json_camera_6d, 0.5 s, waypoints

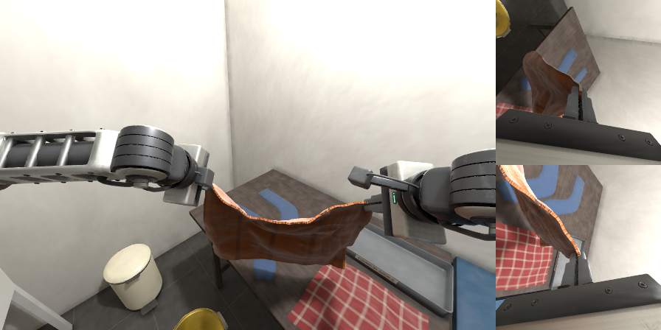R 258 84 344, 14 30 94, 15 -95 28, 3. L -101 49 410, 15 30 94, 15 -95 28, 3. Base. Head 12 28. Camera 1384, 0 -88 -47
{"right": {"position": [0.258, 0.084, 0.344], "rotation": [-0.978, -0.103, 0.179, 0.151, -0.949, 0.277], "gripper": 0.003}, "left": {"position": [-0.101, 0.049, 0.410], "rotation": [-0.978, -0.101, 0.184, 0.150, -0.949, 0.277], "gripper": 0.003}, "base": [0.000, 0.000, 0.000], "head": [0.210, 0.490]}

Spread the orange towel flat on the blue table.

{"right": {"position": [0.258, 0.083, 0.343], "rotation": [-0.980, -0.092, 0.176, 0.139, -0.951, 0.277], "gripper": 0.000}, "left": {"position": [-0.101, 0.048, 0.409], "rotation": [-0.980, -0.097, 0.176, 0.144, -0.949, 0.279], "gripper": 0.005}, "base": [-0.044, -0.007, 0.296], "head": [0.211, 0.491]}
